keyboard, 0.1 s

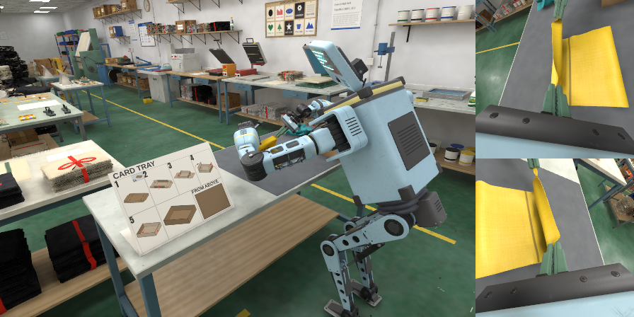R 214 568 1651, -75 66 -9, -56 -56 61, 2. L 68 565 1495, 22 68 70, 53 52 -67, 2. Base. Camera 1474, -2 40 92, 100 5 0

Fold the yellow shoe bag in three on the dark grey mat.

R> d13 f12 s14 i4 q1 l2 x1 L> d14 f12 s13 k3 e1 j3 x2
